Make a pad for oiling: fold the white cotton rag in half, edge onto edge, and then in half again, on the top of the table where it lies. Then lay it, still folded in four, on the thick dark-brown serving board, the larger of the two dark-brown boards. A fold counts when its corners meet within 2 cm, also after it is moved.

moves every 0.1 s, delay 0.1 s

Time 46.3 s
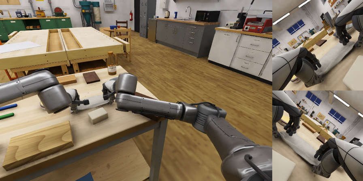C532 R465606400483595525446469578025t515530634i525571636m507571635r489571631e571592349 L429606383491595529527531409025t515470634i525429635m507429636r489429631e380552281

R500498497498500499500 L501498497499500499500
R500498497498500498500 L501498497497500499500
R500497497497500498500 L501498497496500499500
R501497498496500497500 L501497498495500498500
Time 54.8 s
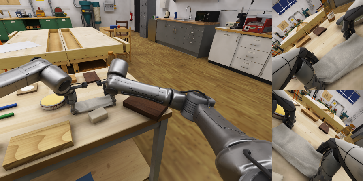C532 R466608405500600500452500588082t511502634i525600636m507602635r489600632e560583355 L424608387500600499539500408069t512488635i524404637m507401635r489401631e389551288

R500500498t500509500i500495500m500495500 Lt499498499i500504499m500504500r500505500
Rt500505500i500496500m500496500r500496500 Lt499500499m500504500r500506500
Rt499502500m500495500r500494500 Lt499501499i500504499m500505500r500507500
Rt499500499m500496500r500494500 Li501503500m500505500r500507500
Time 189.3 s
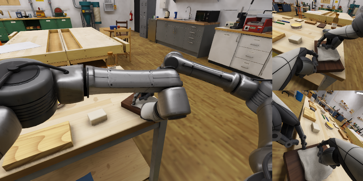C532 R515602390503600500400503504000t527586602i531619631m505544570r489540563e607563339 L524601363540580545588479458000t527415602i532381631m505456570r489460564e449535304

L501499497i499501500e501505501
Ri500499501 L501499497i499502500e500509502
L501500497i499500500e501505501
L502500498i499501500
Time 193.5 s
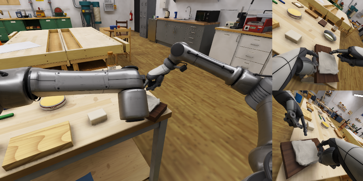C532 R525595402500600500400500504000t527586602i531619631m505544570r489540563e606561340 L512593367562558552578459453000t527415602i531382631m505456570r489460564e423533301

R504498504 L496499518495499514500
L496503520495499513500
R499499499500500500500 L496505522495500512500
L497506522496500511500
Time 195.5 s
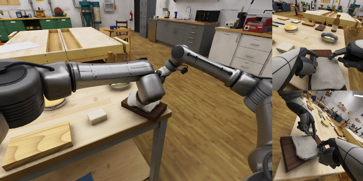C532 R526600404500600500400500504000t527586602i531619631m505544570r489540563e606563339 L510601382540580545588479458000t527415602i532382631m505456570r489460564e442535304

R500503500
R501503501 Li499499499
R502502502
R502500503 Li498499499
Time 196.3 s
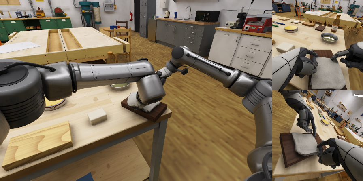C532 R528601407500600500400500504000t527586602i531619631m505544570r489540563e605564340 L510601382540580545588480458000t527415602i532381630m505456570r489460564e442535304

R503498504
R503498504
R502499503 Li497500500
R501499502
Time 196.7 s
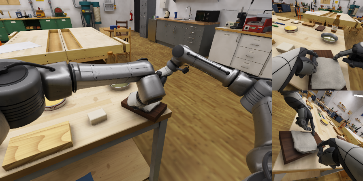C532 R529601409500600500400500504000t527586602i531619631m505544570r489540563e604564341 L510601382540580545588480458000t527415602i532382631m505456570r489460564e442535304

R501499501
hold
hold
hold
R500499499 L499498498
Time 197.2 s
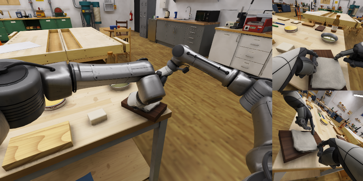C532 R530601409500600500400500504000t527586602i531619631m505544570r489540563e604564341 L510601382540580545588480458000t527415602i531381631m505456570r489460564e442535304

L498495498
L495490497500502500500
L490486495501504500500
L482483491501509501500i502500500
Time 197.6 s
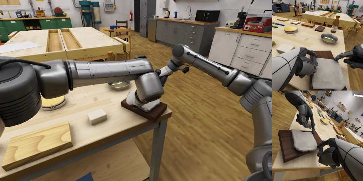C532 R530601409500600500400500504000t527586602i531619631m505544570r489540563e604564341 L508598381541579545587480455000t527415602i529381631m505456570r489460564e438532303

R499498498 L474482487502513502500
R499495499 L470482485503515502500
R500492499 L469484485503516503500
R499488498500501500500 L470487486503517503500
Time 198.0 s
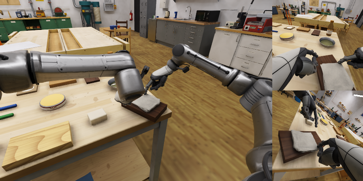C532 R530600410500600500400500504000t527586602i531619631m505544570r489540563e604564341 L498592376547579539578484439000t527415602i531382631m505456570r489460564e425527300

R497485495500502500500 L470491486503518503500
R491480489500505500500e504488498 L470493486503518503500
R485476483500509500500e507485496 L470494486503517503500
R482474479500511500500e505487496 L470494486503517503500
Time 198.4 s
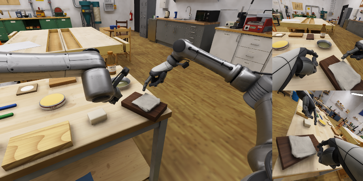C532 R526591406500600500401500512000t527586602i531619631m505544570r489540563e606557340 L484587369552580529557492419000t527415602i531382631m505456570r489460564e400524290

R483475480500510500500e504492498 L470495487503517503500
R487481484500508500500e502493499 L470496487503517503500e480504487
R491487489500505501500 L472496488503516502500e468504476
R495492494500503501500 L478495490502513501500e474507481
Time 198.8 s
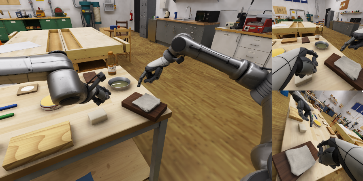C532 R521584400500600500403500524000t527586602i531619631m505544570r489540563e608554338 L472586364554582520536499407000t527415602i531382631m505456570r489460564e385524280

L484497492501509501500e482508487
L492498496501505501500e492504494
Le498502499
hold
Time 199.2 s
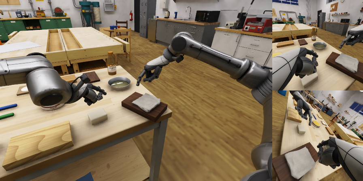C532 R520583399500600500403500525000t527586602i531619631m505544570r489540563e609554338 L468585362555582516527501404000t527415602i531381631m505456570r489460564e381526276

hold
R502495496 L499496495
R506489494 L498491490
R512479491 L497484483
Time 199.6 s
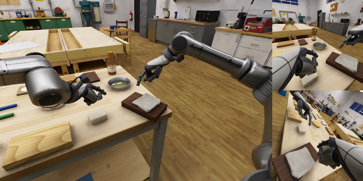C532 R521582398499600500403500525000t527586602i531619631m505544570r489540563e609554338 L468585361555582516527500404000t527415602i531382631m505456570r489460564e381525276

R516472488 L496479477
R518469486 L496476474
R517470486 L496477475
R513478490 L497483481
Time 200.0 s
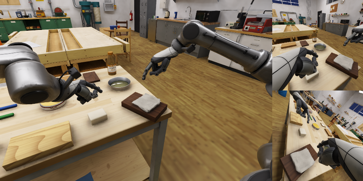C532 R529569393499600500403499525000t527586602i531619631m505544570r489540563e615546332 L466575351555582517528501404000t527415602i531382631m505456570r489460564e376519268

R508486494 L498489488
R503493497 L499495495
L499498498
hold
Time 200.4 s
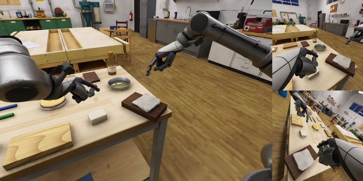C532 R531566392499600500403499525000t527586602i531619631m505544570r489540563e616544331 L465572349555582516528500404000t527415602i531382631m505456570r489460564e375517265

hold
Rt500499501
Rt498493509i499499501m500499504r500500501
R500499499t493471526i497497502m500498521r500497514
Rt487441533i495495503m500527555r499510548
Rt484418523i495494503m501562560r498549566
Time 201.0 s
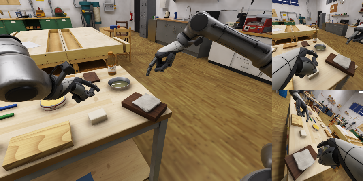C532 R531566392499600500403499525000t523570619i529617632m505540582r489537572e616544331 L465572348555582516527500404000t527415602i531381631m505456570r489460564e375517265

Rt489437509m501561541r499568552
Rt494459497m501540511r500562520
Rt498483496m501520500
Rm500511500r501514498
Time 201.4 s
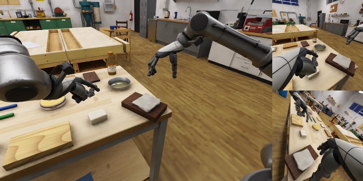C532 R531566392499600500403500525096t510495635i525612635m506603635r488605633e616544331 L465572348555582516527500404000t527415602i531382631m505456570r489460564e375517265

hold
Lt500501501
Lt497511512i499501501m500503507r500501503
Lt492536528i496503503m500497532r500503521
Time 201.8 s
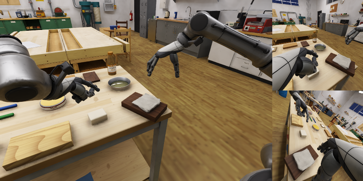C532 R531566392499600500403499525104t509490633i525612635m506612636r489613632e616544331 L465572348555582516527500404000t527415602i531382631m505456570r489460564e375517265

Lt485575532i495505503m500467558r499480557
Lt486574522i495506503m501432557r498442563
Lt490560504m501436532r500427543
Lt495532496m501461507r501451513
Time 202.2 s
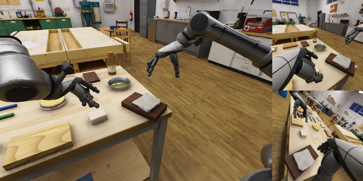C532 R531566392499600500403500525104t509490633i525612635m506612636r489613632e616544331 L465572348555582516527500404073t512489637i525386634m506413634r488427629e375517265

Lm501486499r501480499
Lr500491498
Lr500493499
Lm500499500
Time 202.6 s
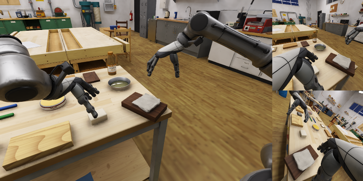C532 R531566392499600500403499525104t509490633i525612635m506612636r489613632e616544331 L465572348555582516527500404104t509510633i525388635m507388635r489392632e375517265

hold
hold
hold
hold
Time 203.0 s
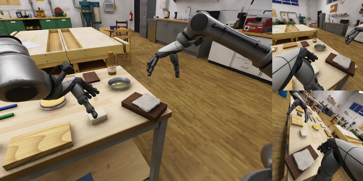C532 R531566392499600500403500525104t509490633i525612635m506612636r489613632e616544331 L465572348555582516527500404104t509510633i525388635m507387635r489387631e375517265

hold
hold
hold
hold
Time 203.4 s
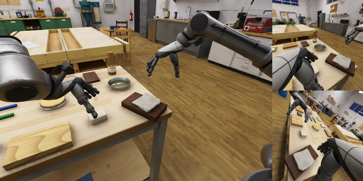C532 R531566392499600500403500525104t509490633i525612635m506612636r489613632e616544331 L465572348555582516527500404104t509510633i525388635m507387635r489387631e375517265

done
